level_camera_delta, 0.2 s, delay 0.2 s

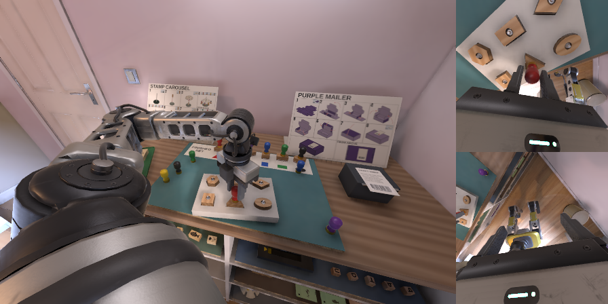R 303 48 -42, 0 100 0, 64 0 -77, 110. L 22 349 299, 0 100 0, 64 0 -77, 34. Base. Head 50 35. Camera 442, 0 57 82, 100 0 0

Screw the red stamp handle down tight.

L500500500500397500500 B500500500
